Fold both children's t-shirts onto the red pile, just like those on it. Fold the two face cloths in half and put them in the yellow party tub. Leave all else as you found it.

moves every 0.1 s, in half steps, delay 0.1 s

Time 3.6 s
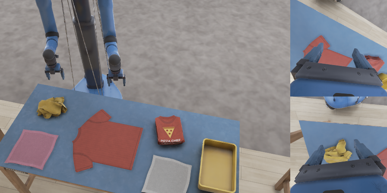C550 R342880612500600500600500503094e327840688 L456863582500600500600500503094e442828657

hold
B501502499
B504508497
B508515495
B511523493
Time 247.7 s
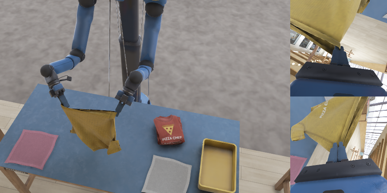C550 R396813492549555432541417463006e393813600 L464808475454559434589530465003e507816580

hold
hold
hold
hold
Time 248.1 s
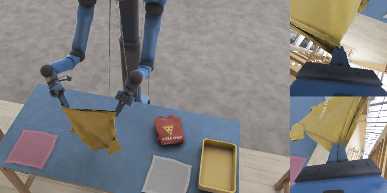C550 R396813492549555432541417463006e393813600 L464808475454559434589530465003e507816580

hold
hold
R493500470500500504500 L499504469501498497500
R488504440499498507500 L497512440500496496500
R491512441499498510500 L497524440499496494500
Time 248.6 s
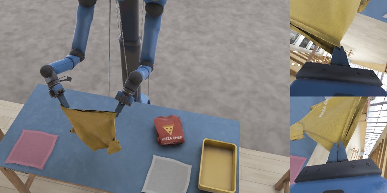C550 R395813490548555432543417463006e393811598 L464808472455559433589530466003e506815578

R494524460498498513500 L499540457499496494500
R501542497500496512500 L505556497500498496500
R507560537500494509500 L514568538503498496500
R510564560500492509500 L517568559
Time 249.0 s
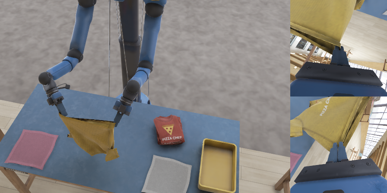C550 R394819481546559433550421465006e392807593 L464817463458561433591527467003e505813575

R511560567500492509500 L516564567501500497500
R514556567502494508500 L516562567502500495500
R515554569504494507500 L518558566
R516552571503492505500 L519556567503498496500
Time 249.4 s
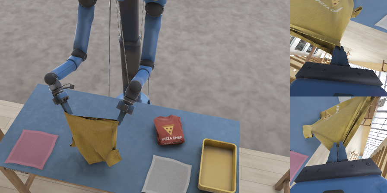C550 R397833495546562436557424467006e396816605 L467831477460563433592525468003e508822589

R517550573503490505500 L519554572
R516548575503492505500 L518552575503500496500
R517548577502492508500 L519550576503500496500
R516552575504492507500 L518552575503498496500
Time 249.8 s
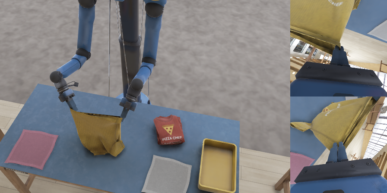C550 R400844510547565440562427470006e400824618 L470843492462565434592523469003e512828605

R514554572507492508500 L518554570503498496500
R515556569507492508500 L516556567503500496500
R516556567507492508500 L516556567504500495500
R514556567505492509500 L516556567
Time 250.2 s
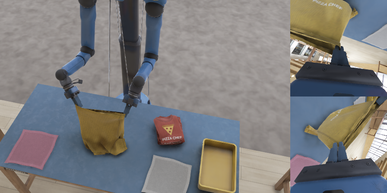C550 R403856526547570446568432471006e405828631 L474855508464567435593522470003e516831622

R514556567505492509500 L516556567503500496500
R515556569508492510500 L516556567503500496500
R514556567508490510500 L516554567504498495500
R513556566507490508500 L517554564
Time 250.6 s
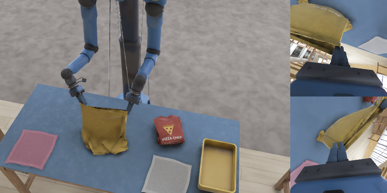C550 R407868541545575452574438473006e409831643 L477868522465569437594520471003e520831636

R513556566507492508500 L517556564503500496500
R515556565507494508500 L515556565504500495500
R515554565507492508500 L515556565507500496500
R514556567507492508500 L515558565507500496500
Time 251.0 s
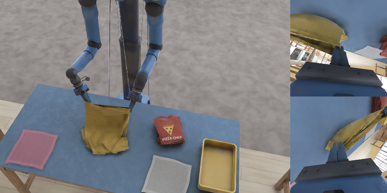C550 R410881555543580458579444475006e414831654 L480880537468572438594518472003e525829648

R513556566508494507500 L515556565505500497500
R512556564508492507500 L515556565505500497500
R514556563508492507500 L515556565507500496500
R515556565508494507500 L515556565506500494500
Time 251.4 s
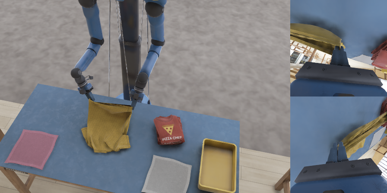C550 R413894570541584465583450477006e417831663 L483893551469575442595517473003e529826657

R514554567507492508500 L515556565504500495500
R514554567508492507500 L514556567505500497500
R514554567509492509500 L514552567508500498500
R514548563508492507500 L514548563508500498500
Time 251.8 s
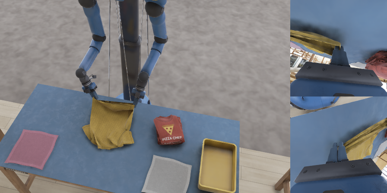C550 R416906585539588473587455479006e420829671 L486906566472579445595516473003e535823662

R513544557509494504500 L513544557
R509534545507496505500 L510534543504500498500
R507522533505496504500 L507524530
R503510514 L504512516
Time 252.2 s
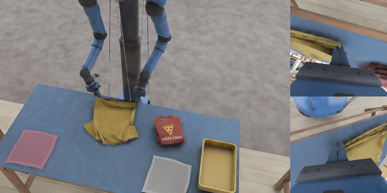C550 R419916597536591480590460481006e421828677 L489915578472581448595516474003e540822664

R499502503 L500502504502500499500
hold
R500500500
hold
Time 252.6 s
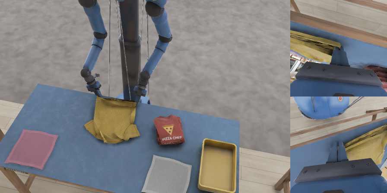C550 R419917599536592481590461482006e422827678 L489917580473582449595516474003e542821663

hold
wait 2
L502500499
hold
hold
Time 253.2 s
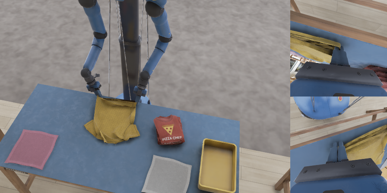C550 R419917599536592481590461482006e421827678 L489917580473582449595516474003e542821663

R500500500500500500531 L503500501500500500535
hold
hold
hold
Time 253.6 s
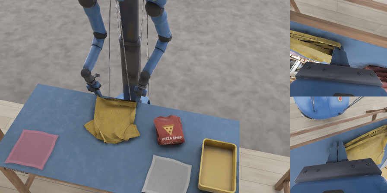C550 R419918599536591481590461482008e421827677 L490917580473582449595516474003e541821664

hold
hold
hold
hold
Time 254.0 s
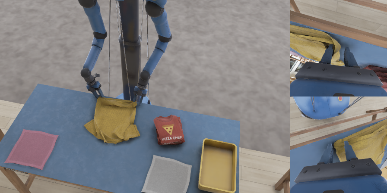C550 R419917599536592481590461482037e421827677 L490917580473582449595516474038e541821664

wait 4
R498496501 L501496502
R494482510503500505500 L505480513504500498500
R491466516505498509500 L513462525506502494500
R487450514501494511500 L518446520508504493500
R486440503497490511500 L519438506508508493500
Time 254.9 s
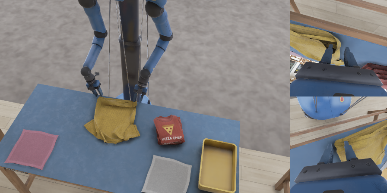C550 R418914601533593483592464482037e422826680 L491912583474584451595514474038e544819667

R485436485490484508500 L515440482506516494500
R482438467485480506500 L512444464504520495500
R480452452484478504500 L504456450502524495500
R482468442484476504500 L499472444502526495500
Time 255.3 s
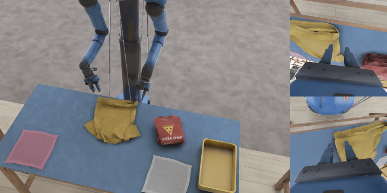C550 R415900598528594480595470495037e424825683 L495899580473587458593512465038e533818675

R487482439483474507500 L492486440500526496500
R490494437484476509500 L490496440498526496500
R493500433484476509500 L487500439496524497500
R494500430485476510500 L486498437495524496500
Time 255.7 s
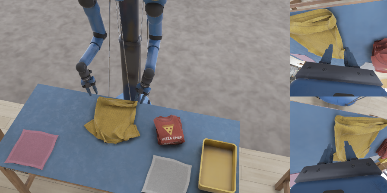C550 R412895585528592474596475516037e421828675 L493895567468588464584509447038e523824665

R494500426487478509500 L483498432497526495500
R495500421486478508500 L483500427497526495500
R499500414484476509500 L482500421496526497500
R500500409485476510500 L482500417496526497500
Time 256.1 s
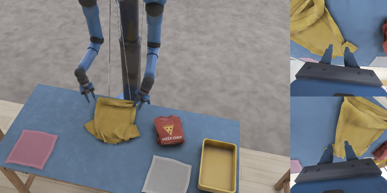C550 R411895568527591469592485536037e416831663 L490895552464588468573504431038e521829649

R503500409487478509500 L483500418497524495500
R505498413486480508500 L483498423498522496500
R505498429488484507500 L485498435497516499500
R503498448493490504500 L488498454497512499500
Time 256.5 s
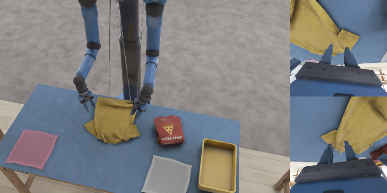C550 R411896548527589464585496552037e412831647 L486895534461588473558501419038e518831628

R503498471496494502500 L494498476
L499498494499502498500
hold
hold
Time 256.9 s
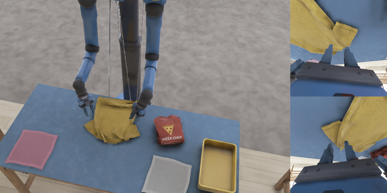C550 R412896540527589462582499557037e411831640 L484895527460588475554500416038e517831621

hold
hold
R500504500 L499502498
R500514500e501514502 L500514500e500514500
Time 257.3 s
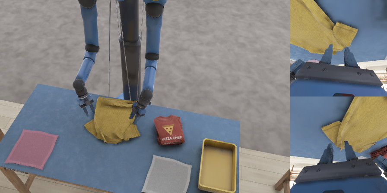C550 R412895541527588462582499557037e411831641 L484895528460588475554500416038e517831621

R500530500e501532502 L500530500e500532500
R500542500e501542502 L501542502e500542500
R500546500e500542500 L500546500e500542500
R500544500e501540502 L500544500e500540500
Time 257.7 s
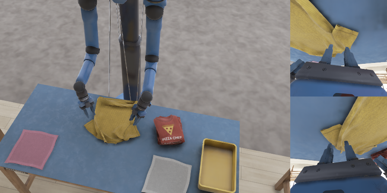C550 R412902541527588462582499557037e411836640 L484901528460588475554500416038e517837621

R500534500e501540502 L500534500e500540500
R500516500e502528504 L500516500e501528502
hold
hold
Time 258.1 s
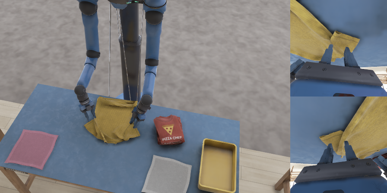C550 R412909541527588462582499557037e411845641 L484909527460588475554500416038e517845621

hold
hold
R504500486500494500496 L494500489500502500497
R508502473500488500500 L489502476500506500500
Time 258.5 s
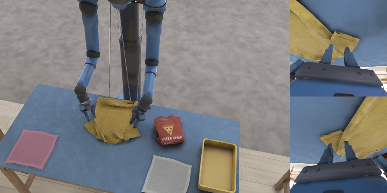C550 R412909541527588462582499557037e411844641 L484909528460588475554500416038e517845621

R512502459498482501500 L484502467500510500500
R514504454498478501500 L483502464500510500500
R512504455500478500500 L481504465500510500500
R512506459500482500500 L482506467500508500500
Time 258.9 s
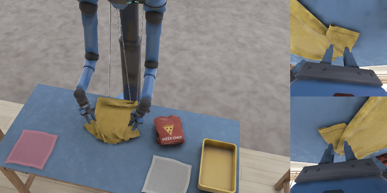C550 R414910533531588465574500567033e409843631 L481909521459588477548500412035e516844613

R509514463500490500500 L484512470500506500500
R506520469 L487518475
R506520478 L490518482
R504516486 L495514487
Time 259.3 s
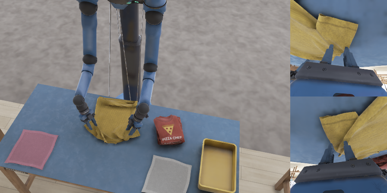C550 R416913524534588468568500573033e408839619 L478912514458588479544500410035e514841603

R501508493 L497508495
L499502498
hold
hold
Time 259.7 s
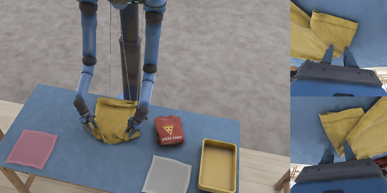C550 R417915522534588468568500573033e408837616 L477914512458588479544500410035e514841601

hold
R499504503 L500504500
R499512503500498500500 L501514497
R497516504 L503520496500498500500
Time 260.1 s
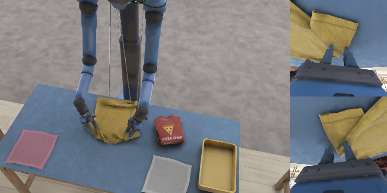C550 R417916523534588468568500573033e408838616 L477914512458588479544500410035e514841601

R495516503 L503520496
R496512502 L501514497
R500508500 L499508498
R502506499 L500502500
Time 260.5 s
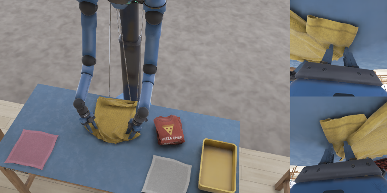C550 R416919523535588468567500574033e407837615 L477919512458588479545500411035e513840599

hold
hold
L497504499
R502506499
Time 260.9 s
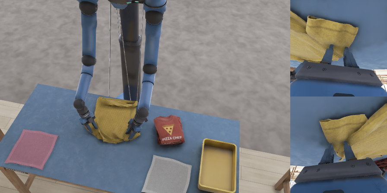C550 R416919523535588468567500574033e407837614 L477919512458588479545500411035e513840598

L499502498
L499504498
hold
hold
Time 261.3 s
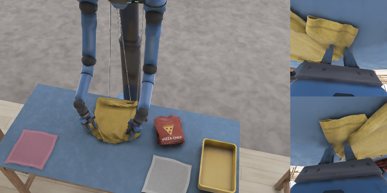C550 R416919523535588468567500574033e407837614 L477919512458588479545500411035e513840598

hold
R502504499500500500492 L499504498502500499492
hold
R502506499 L499504498500500500500
hold
R500506500498500501492 L500504500500500500492
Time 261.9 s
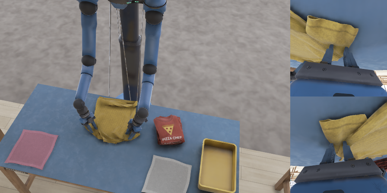C550 R416919523535588469567500574026e407837614 L477919511458588479545500411028e513839597

hold
R500506500501500502492 L499504498500500500492
hold
R502508499500500500496 L499506498499500498495
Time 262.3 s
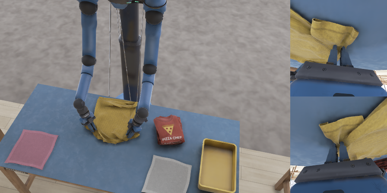C550 R416919523535588468567500574011e407837614 L477919512458588479545501411013e513839597

hold
R500506500500500500497 L500504500500500500497
hold
R500508500501500502500
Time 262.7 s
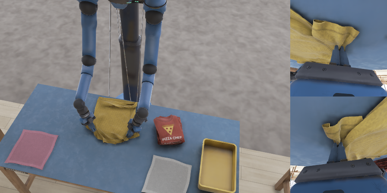C550 R417919523535588468567500574003e407837614 L477919511458588479545500411005e513839597

L500506500
L500506500500500500497
hold
hold
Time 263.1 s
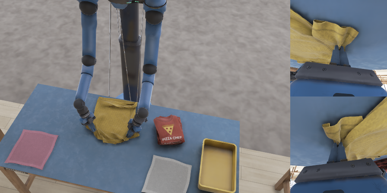C550 R417919523535588468567500574003e407837614 L477919511458588479545500411004e513839598

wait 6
R500510500
hold
L499508498
hold
hold
hold
R493490504497502504500 L506488499499500498500
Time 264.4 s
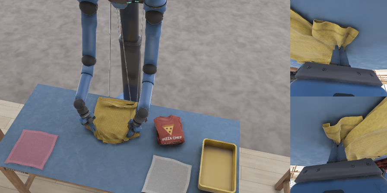C550 R417919523535588468567500574003e407836614 L477919511458588479545500411004e513839597

R485470510495506507500 L514468497496500497500
R481446515493508508500 L520446498495500496500
R480430522491508509500 L520430503494500497500
R482424526487508509500 L514424508487500498500
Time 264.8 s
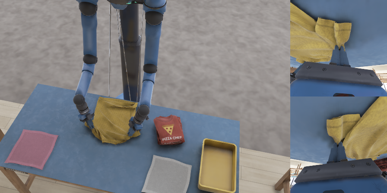C550 R413911525529588463570507571003e408840622 L480911511460589477545497411004e514841601

R486424524482506510500 L510424510484498500500
R489424522482504510500 L507426512482496501500
R489426522482504510500 L504426516479496500500
R492426523481504508500 L504426520478496501500
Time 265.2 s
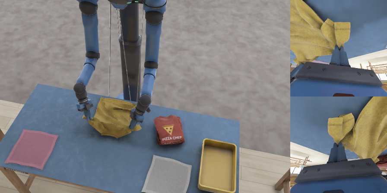C550 R410894530520585451572520566003e410844636 L482894514461585465547485413004e516844612

R495424523480506509500 L506424524478496501500
R496422523480506509500 L505422522478496501500
R498424522480504509500 L504422520479496500500
R497424520481502508500 L503424519480496502500
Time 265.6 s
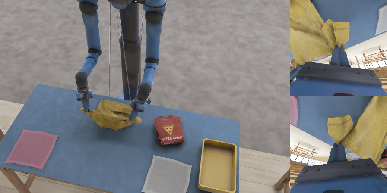C550 R409877535513578438573535559003e412845648 L483876519462578450549471418004e517845624

R498424517483504507500 L502424517482498501500
R497424515485504506500 L503424514482498501500
R497424515485502506500 L501424515483496502500
R498424517485502506500 L500424516485496501500
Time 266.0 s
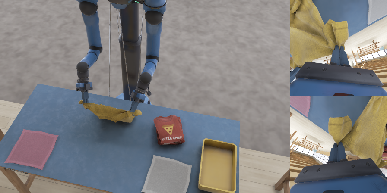C550 R408859540508570429572545552003e413845656 L484859522463570439552461424004e519845632

R500422516483504507500 L499422514484496500500
R500422516483504507500 L497422515482498501500
R499424514485504506500 L497424515483498502500
R500428512485504506500 L498428513485496501500
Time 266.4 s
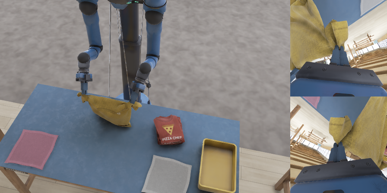C550 R408842543503561421571555544003e414845659 L484842526464561430554452431004e519845635

R501434511487502505500 L497434511487496500500
R502448508491502505500 L498448508488498500500
R500464504493502504500 L498464505491500500500
R501480502 L498480501
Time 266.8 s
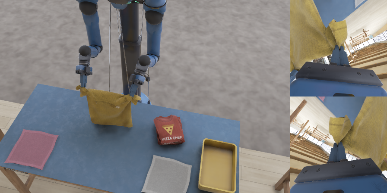C550 R408829545499554416570561538003e413845659 L483829528465554424555446436004e520845635

hold
hold
hold
hold
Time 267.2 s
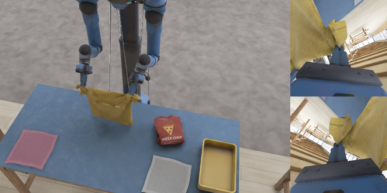C550 R408828546499553415570561537003e413845659 L483827528465553423555445437004e520845635

hold
hold
hold
hold
